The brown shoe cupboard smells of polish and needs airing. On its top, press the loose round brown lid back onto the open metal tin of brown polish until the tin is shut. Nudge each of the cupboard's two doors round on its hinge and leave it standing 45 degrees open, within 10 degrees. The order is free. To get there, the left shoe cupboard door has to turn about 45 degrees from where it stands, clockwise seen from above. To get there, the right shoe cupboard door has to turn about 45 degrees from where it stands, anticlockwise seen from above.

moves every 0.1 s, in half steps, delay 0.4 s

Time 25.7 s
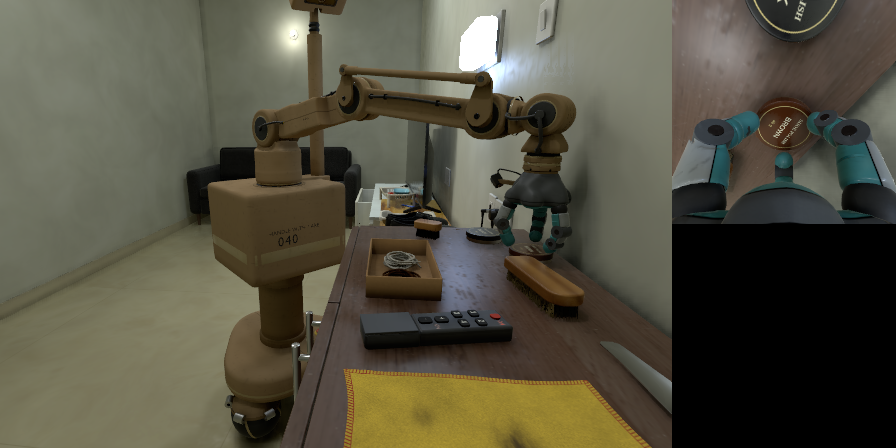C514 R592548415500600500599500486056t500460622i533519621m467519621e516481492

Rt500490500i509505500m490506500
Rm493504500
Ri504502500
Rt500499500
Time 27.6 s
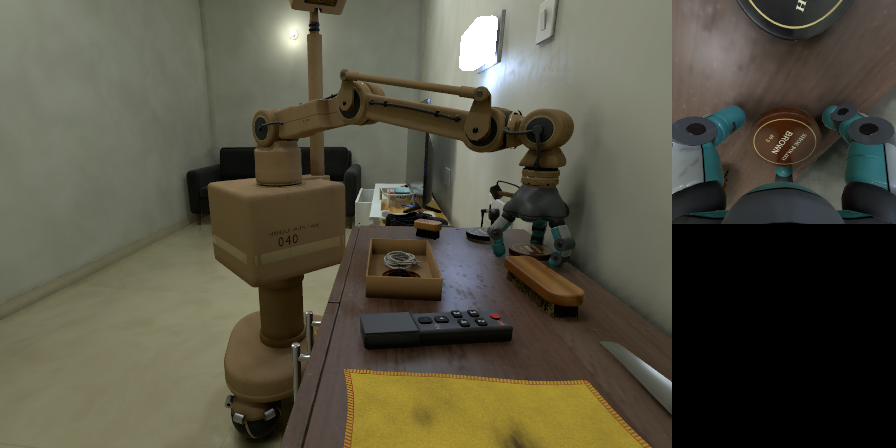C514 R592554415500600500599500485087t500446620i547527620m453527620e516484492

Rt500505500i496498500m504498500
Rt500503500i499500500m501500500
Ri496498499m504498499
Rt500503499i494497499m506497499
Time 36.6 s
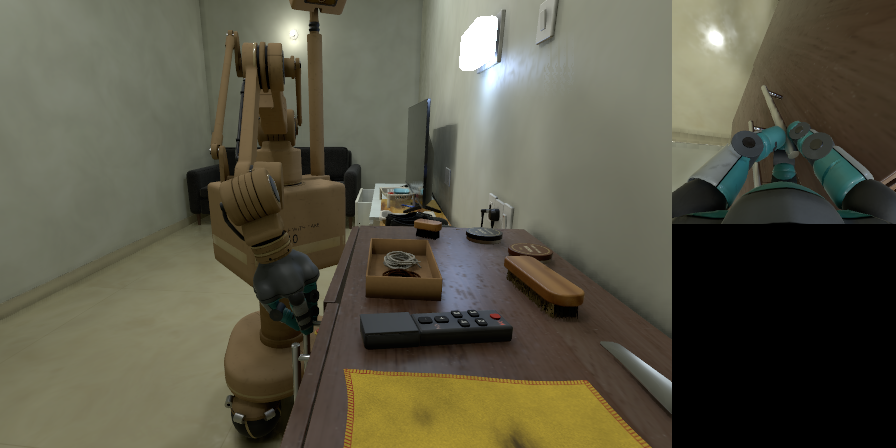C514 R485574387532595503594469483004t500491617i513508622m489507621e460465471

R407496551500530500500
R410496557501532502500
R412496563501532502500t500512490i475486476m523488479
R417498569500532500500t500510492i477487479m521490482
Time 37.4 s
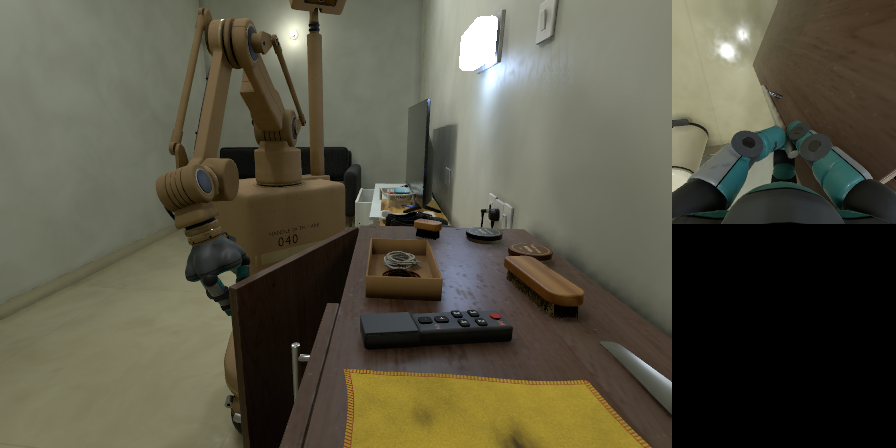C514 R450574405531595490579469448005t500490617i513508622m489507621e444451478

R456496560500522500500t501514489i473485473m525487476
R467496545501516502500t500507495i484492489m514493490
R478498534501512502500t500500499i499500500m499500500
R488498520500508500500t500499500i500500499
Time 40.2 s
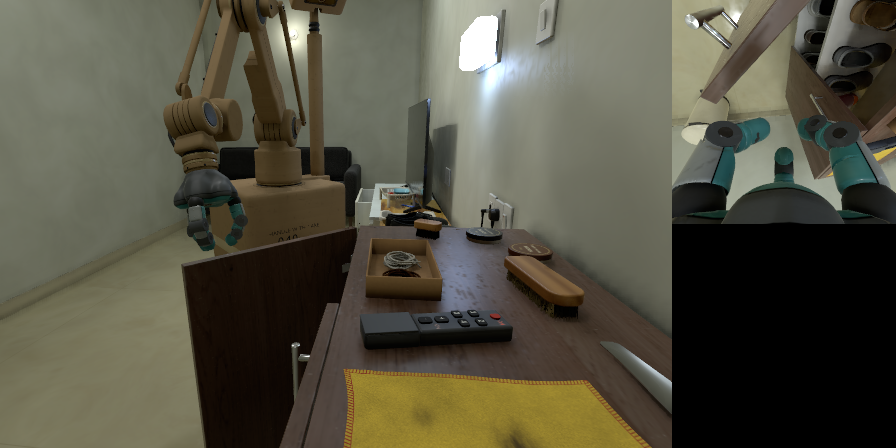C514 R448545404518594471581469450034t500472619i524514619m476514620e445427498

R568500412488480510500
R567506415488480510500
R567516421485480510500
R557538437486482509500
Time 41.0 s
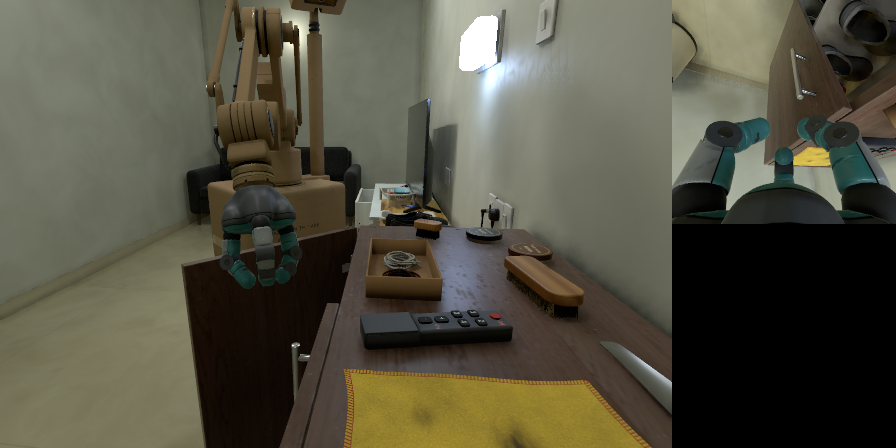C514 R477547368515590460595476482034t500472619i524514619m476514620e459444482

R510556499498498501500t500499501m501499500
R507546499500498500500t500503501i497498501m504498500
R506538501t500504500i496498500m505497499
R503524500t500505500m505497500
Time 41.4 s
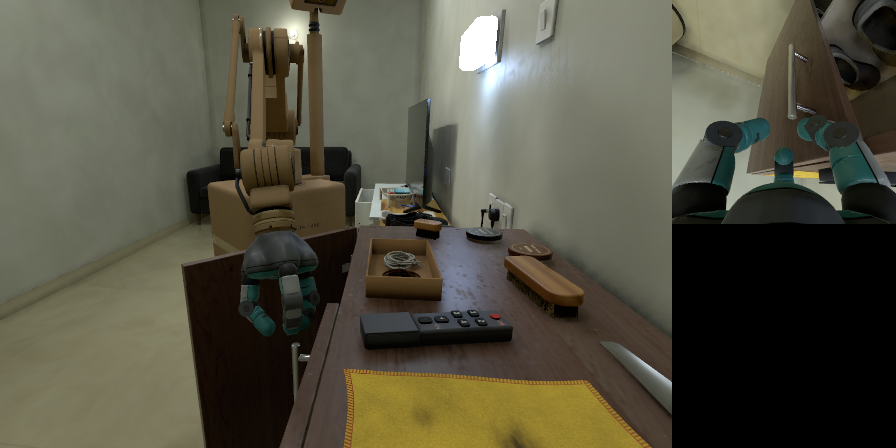C514 R483563364514589456597480490034t500472619i524514619m476514620e463457475

R503510500t500506500i494497501m506496503
Rt500505500i494497503m506497503
Rt500506500i494497503m507496501
Rt500506500i493496500m507496498
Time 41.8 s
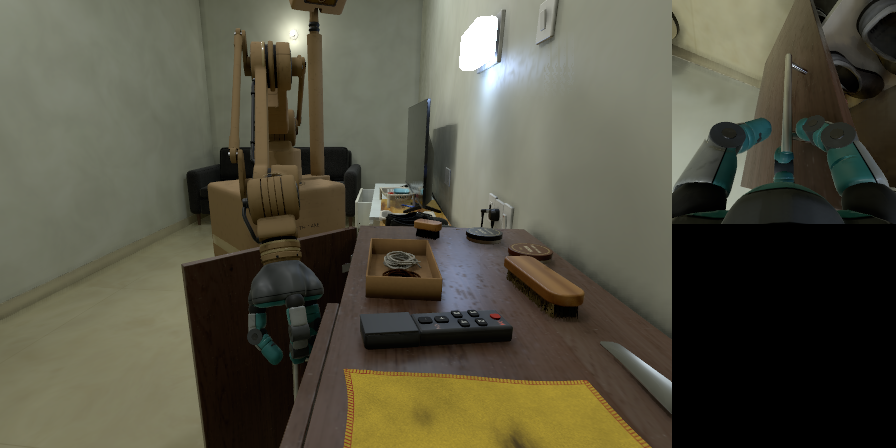C514 R484573364514588456598480491029t500475620i522513620m479512620e465464472

Rt500506500m506497498
Rt500506500i494497498m501499500
Rt500506500i499500500
Rt500506499
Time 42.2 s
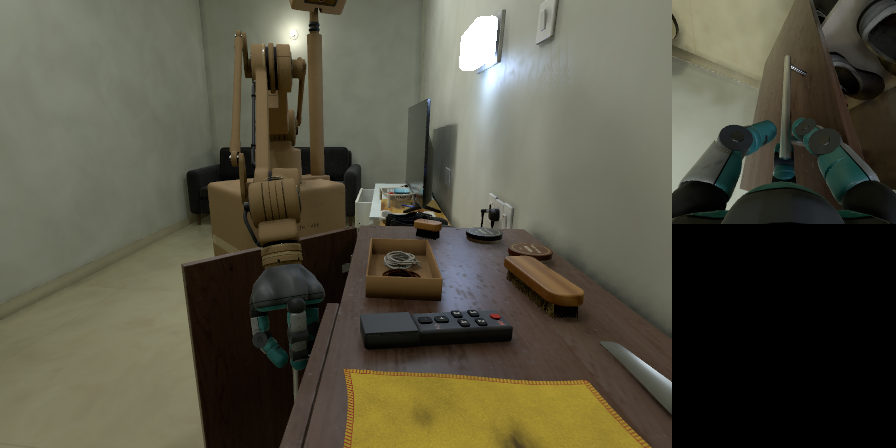C514 R484573364514589456598480491018t500481620i518510624m484509623e465465471

Rt500506496i493496496m509495495
R496500501t500511491i482490488m518490488
R486500502498496501500t500514488i477487482m524487482
R470498502498492501500t500515487i476486480m525486480
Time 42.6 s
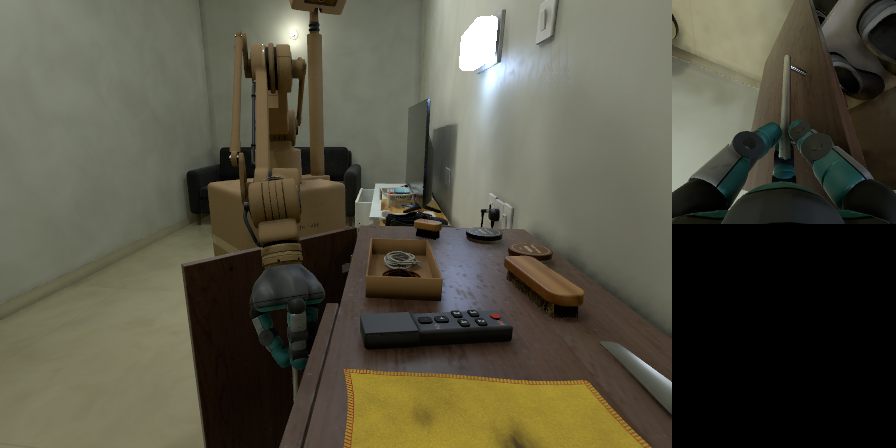C514 R484573364514589456598480491013t500486621i515509623m484509623e465466471

R450498503497486500500t500516486i474485476m526485477
R430498501496482501500t500518485i472484473m527485474
R414498496493478501500
R403496492491474502500t500517486
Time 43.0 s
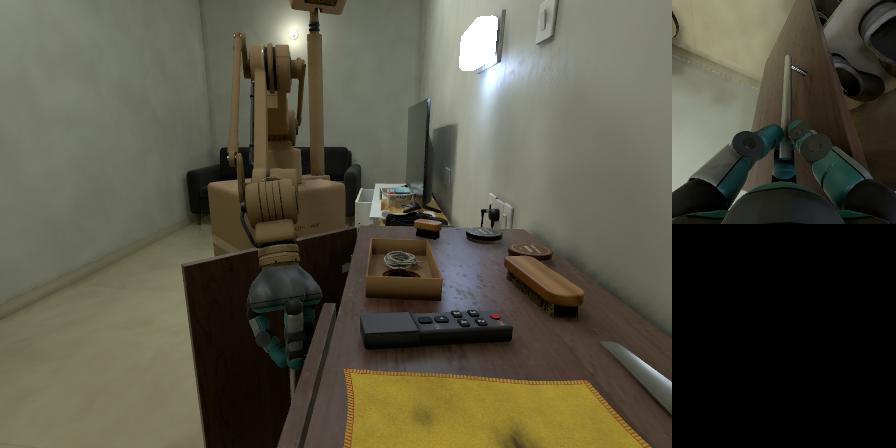C514 R483574364515589456598481493009t500488619i514508622m486508622e464466471

R395496486491472502500m527485475
R395498480490472501500
R399498475490472501500
R405498473490474501500
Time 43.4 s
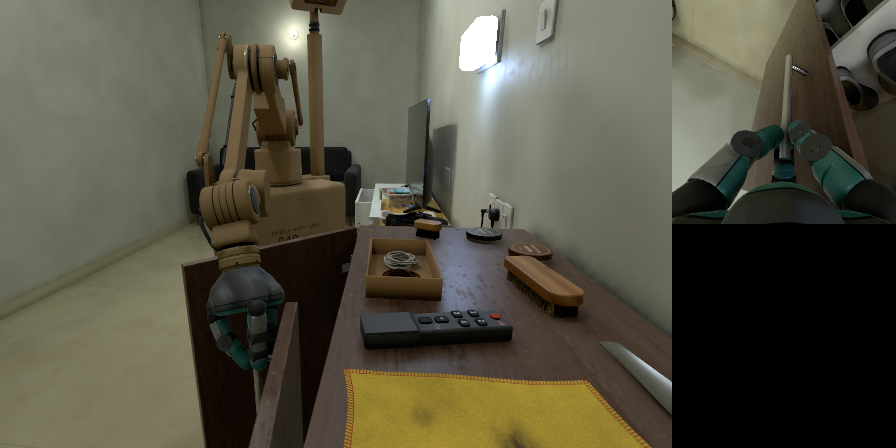C514 R468574363520588458598481508008t500488619i514508622m486508622e456466470

R419498474489478499500
R435496478490482498500t500513490i479488483m521489484
R453496484492488499500t500504497i493496496m506497496
R467496491492492499500t500499500i500500499m499500500
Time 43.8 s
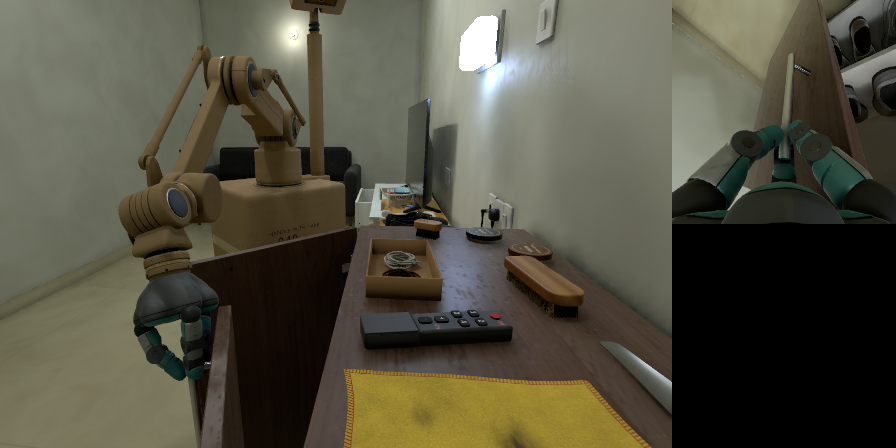C514 R447574357528588461594484530008t500488619i514508622m486508622e444472469

R480498498i501501499
R490498501495500497500t500500499i502501497m500500499
Rt500500499i504502498m500500498
Rt500497499i505503498m496502497
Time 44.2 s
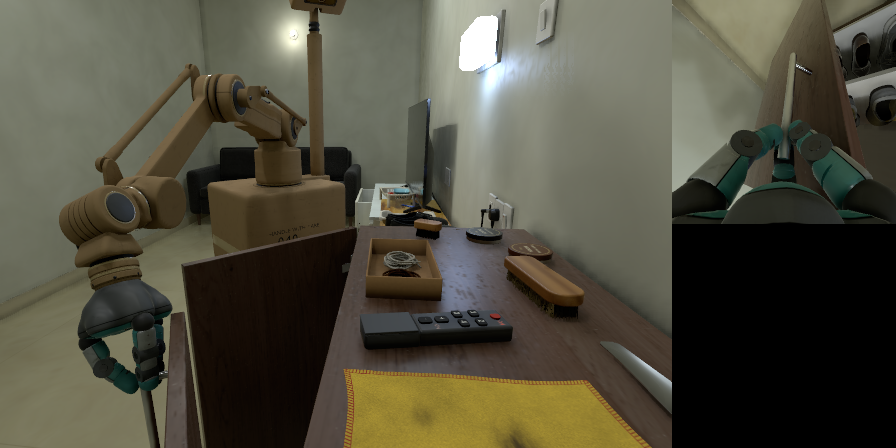C514 R436574352532587462590485542011t500487619i515508623m485509623e437481468

Rt500490500i508505498m491505495
R498498501t500487500i509505499m486508493
Rt500489501i507504500m488507495
R500494500i504502501m496503500
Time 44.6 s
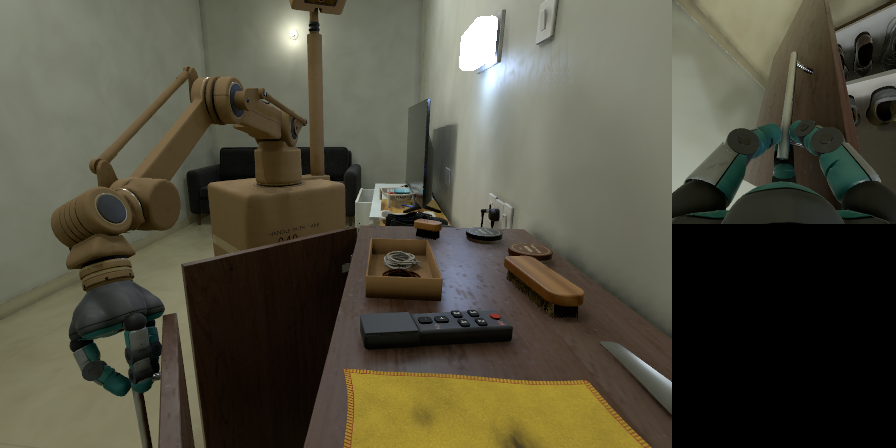C514 R434574352533586461589485543014t500486619i516509620m483510623e435483468

R499478498i501500501m501499503
R496456498
R493432498503500503500
R493416498505500506500
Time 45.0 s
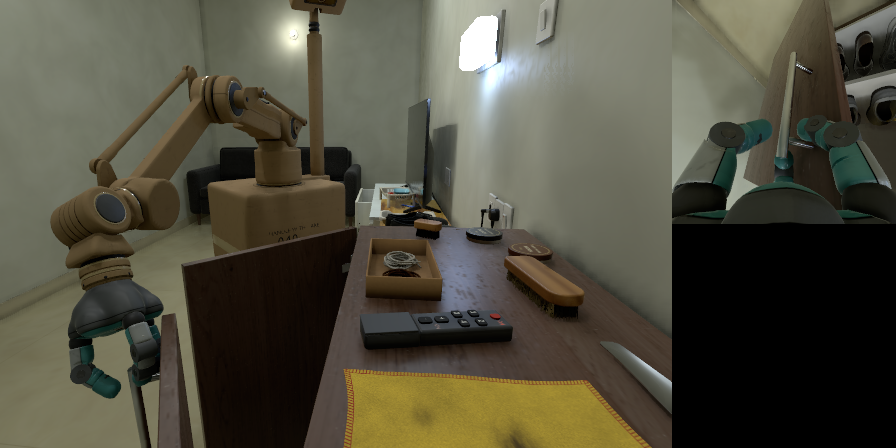C514 R434573352534585460589485543035t500474619i524514619m474515616e435482468

R500402500509500511500
R514406507512502514500
R547436526514502517500
R577470543514502517500
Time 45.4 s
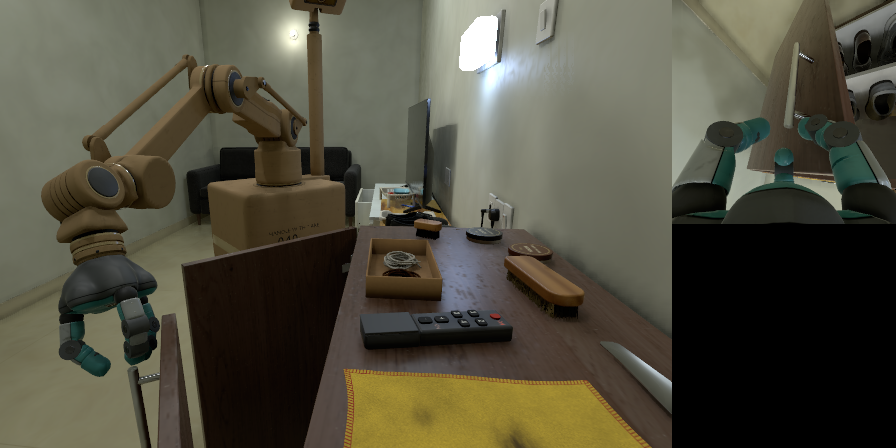C514 R433562351532586461589486543035t500472620i524514620m475514620e435476469

R593490550514500517500
R592502551514500517500
R588514549513500515500
R576528541512500514500
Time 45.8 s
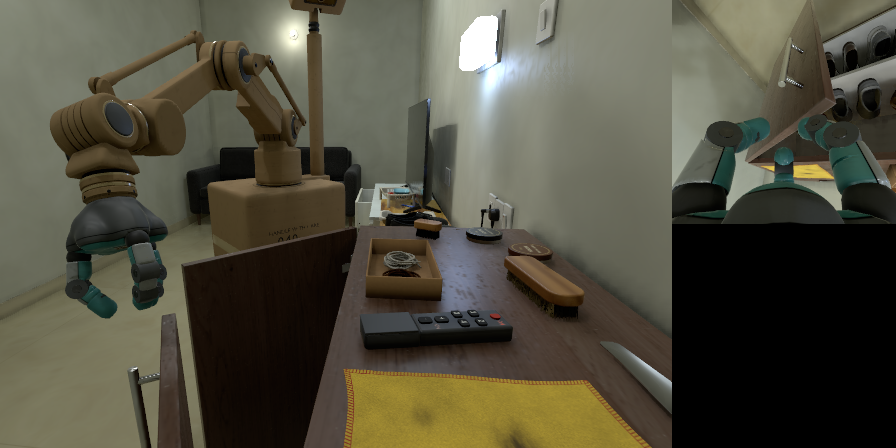C514 R439546355522593469591491541035t500472620i524514620m476514620e440464472

R543548524509500508500
R515560508
R498552501
R494536499
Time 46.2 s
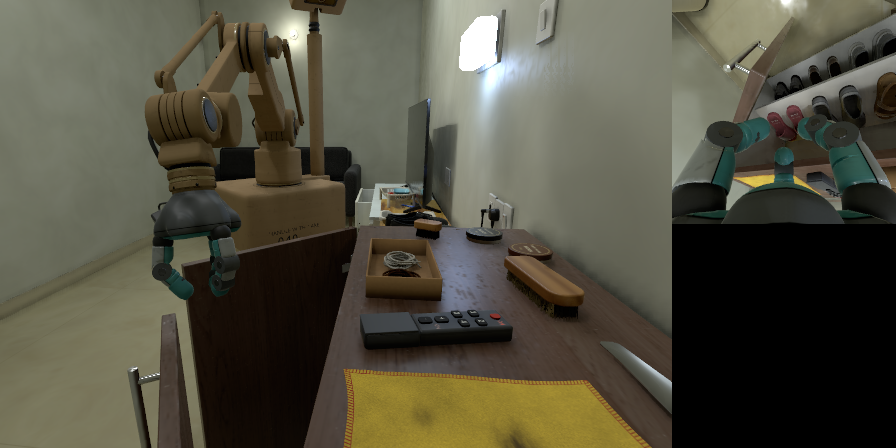C514 R458547366511597478592499540035t500472620i524514620m476514620e451454476

R489518496
R481506493
R475500492
R471498490
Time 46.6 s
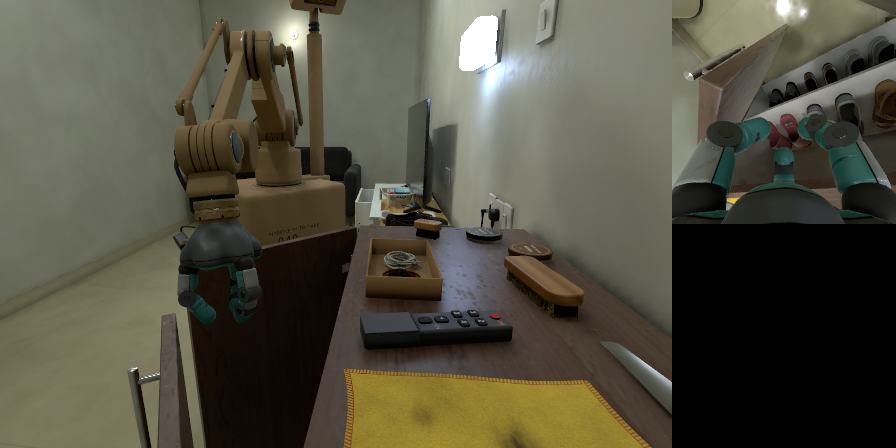C514 R461559368509598481592500540035t500472620i524514620m476514620e455458474

R466498487
R460500486
R460500486
R462500485
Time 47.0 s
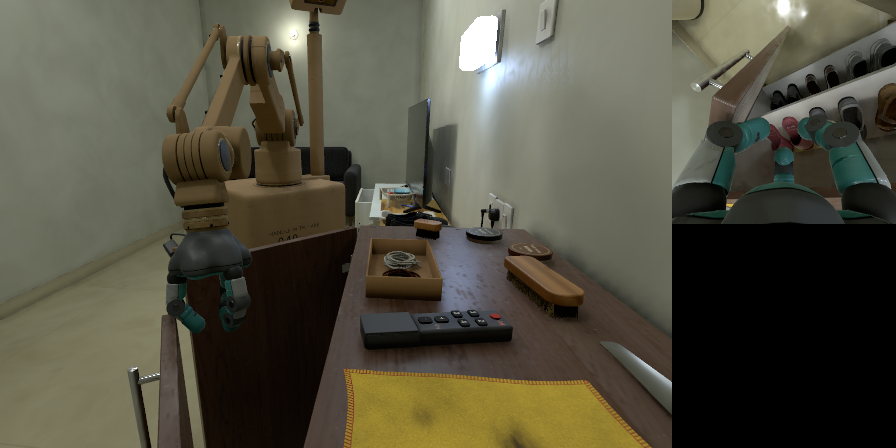C514 R457560366509598481592500540034t500472619i524514620m476514620e453461472

R463500484
R463498484
R463498484
R466498484
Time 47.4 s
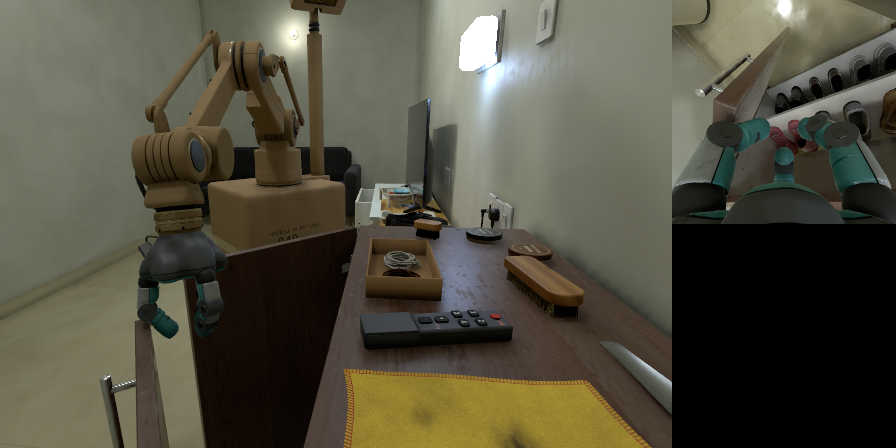C514 R449560363509598481592499540035t500472620i524514620m476514620e449464471

R470500486
R474500488
R481500490
R486500493
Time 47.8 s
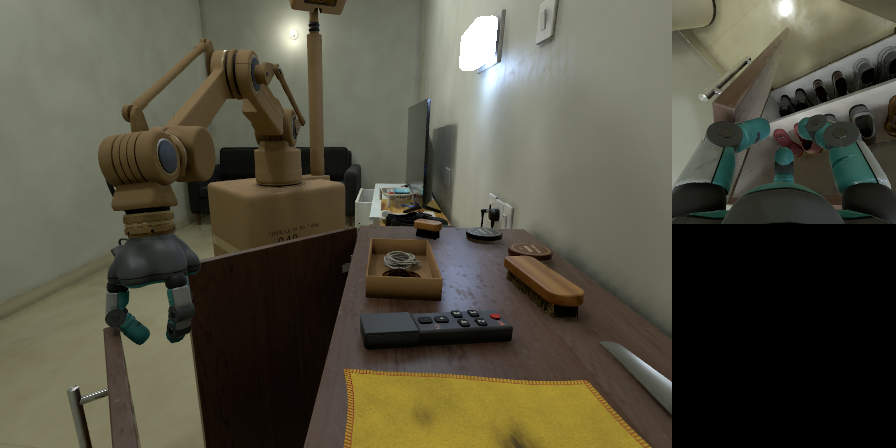C514 R441560359509598481592499540035t500472620i524514620m476514620e446469470

hold
hold
hold
R512488508t500498500i502501500m498501500
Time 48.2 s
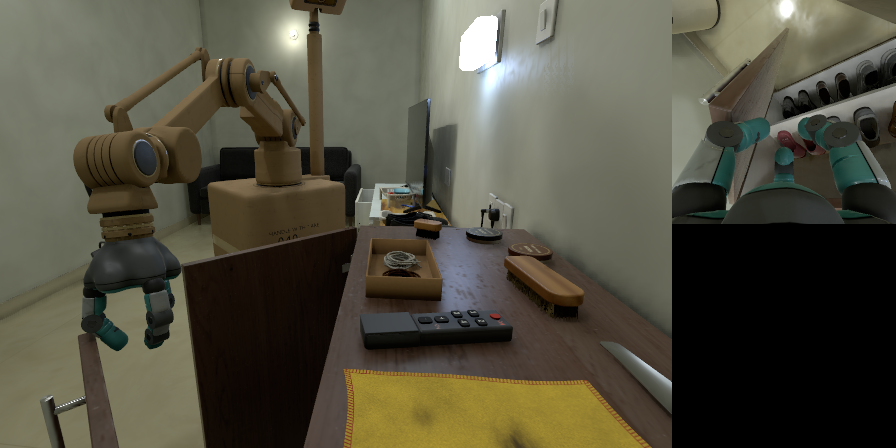C514 R436560357509598481592499540035t500472620i524514620m476514620e443473469

R521472516t500494500i505503500m495503500
R524442519t500491500i508505500m492505500
R523418518t500489500i510506500m490506500
R521408516t500488500i511506500m489506500
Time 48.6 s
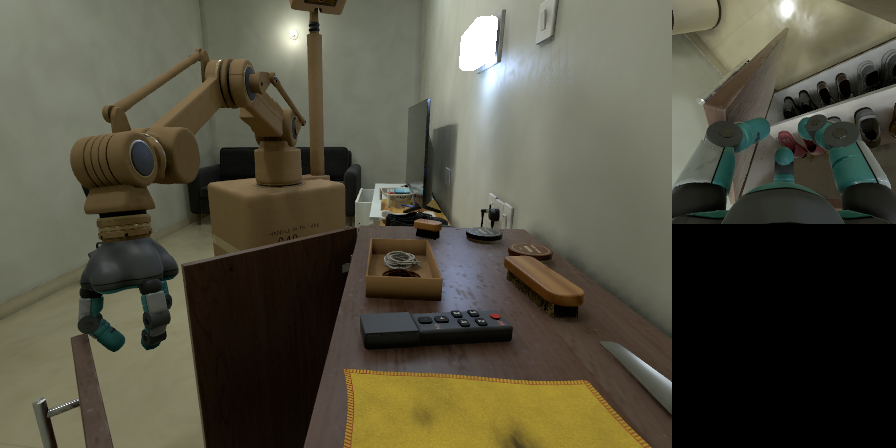C514 R436560357509598481592499540035t500472620i524514620m476514620e443474468

R519412513t500488500i511506500m489507500
R513432510t500488500i511507500m488507500
R509454508t500488500i512507500m488507500
R505478503t500488500i512507500m488507500
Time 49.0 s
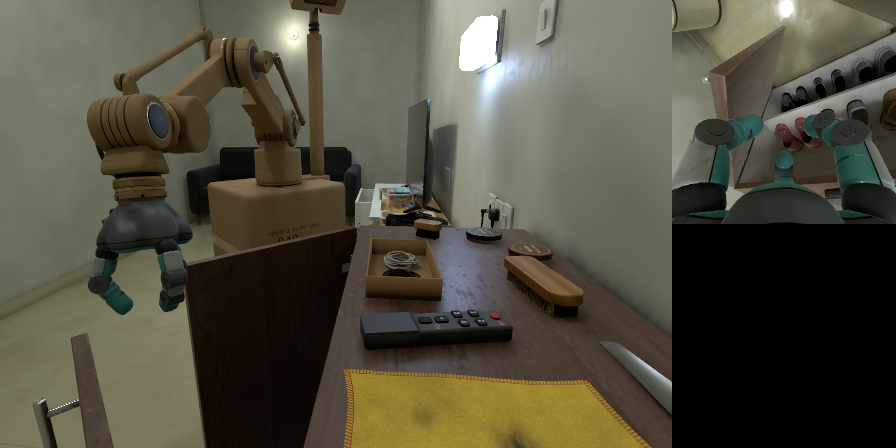C514 R441547361509598481592500540052t500463620i531518620m469518620e445462472

Rt500488500i512507500m489507500
R500500500t500488500i511507500m489507500
Rt500488500i511506500m489506500
Rt500488500i511506500m489506500
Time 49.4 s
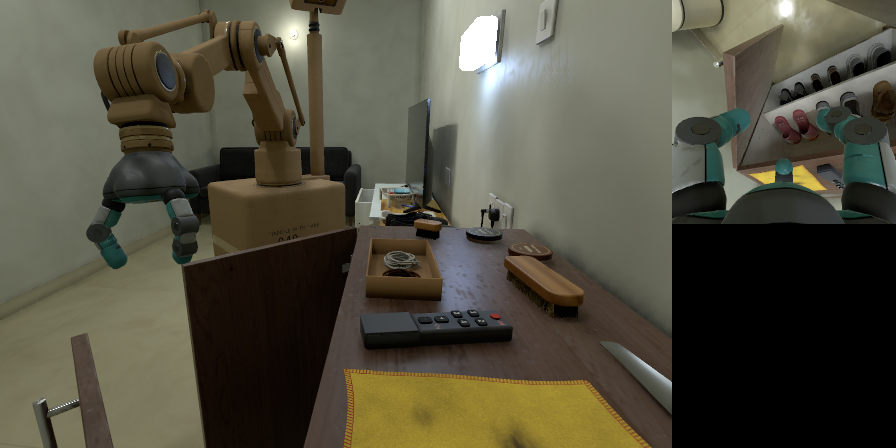C514 R444534363509598481592500540080t500449620i543525620m457525620e447453477

Rt500488499i511506499m489506499
Rt500488499i511506499m489506499
Rt500490499i509505499m491505499
Rt500493500
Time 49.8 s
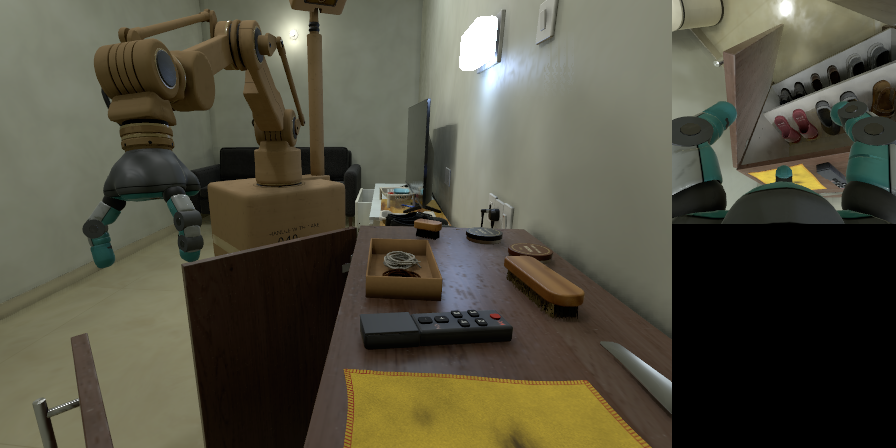C514 R444533363509598481592500540108t500435620i556532620m444532620e447452477

hold
hold
hold
hold
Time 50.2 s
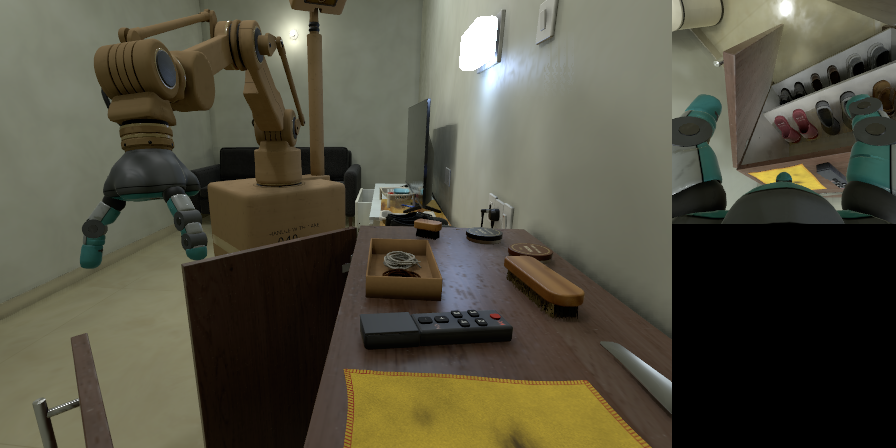C514 R444533362509598481592500540133t500422619i568539619m432539619e447452477

hold
hold
hold
hold
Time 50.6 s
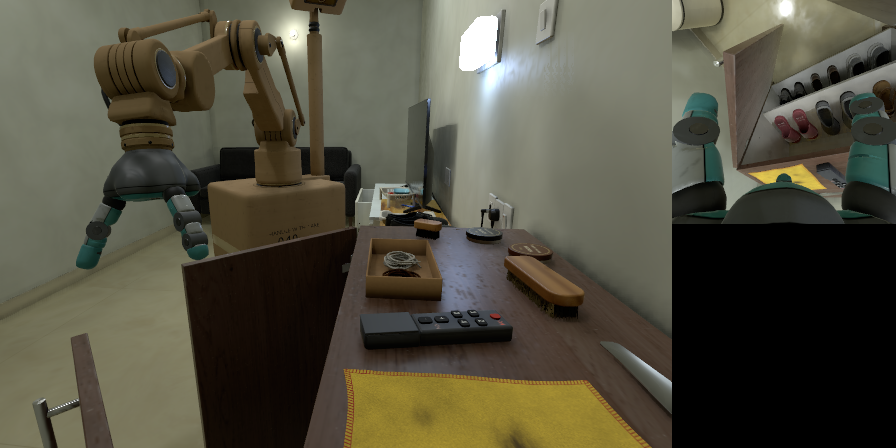C514 R444533362509598481592500540133t500419619i569540619m431540619e447452477

hold
hold
hold
hold
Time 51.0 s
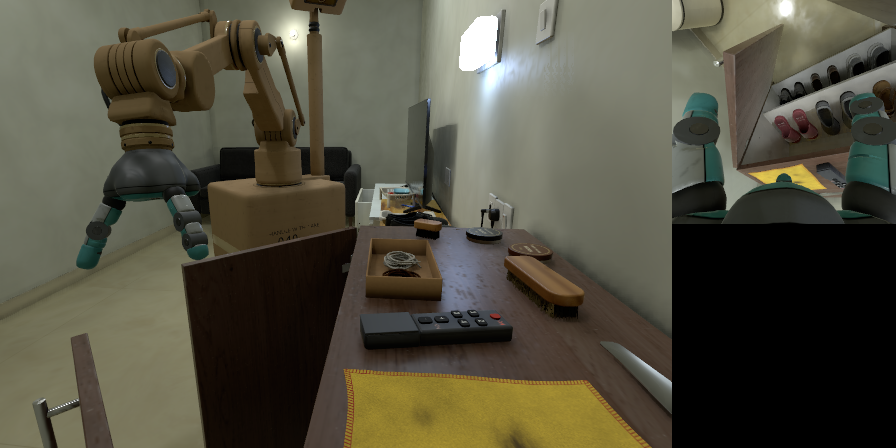C514 R444533362509598481592500540133t500419619i569540619m431540619e447452477

done
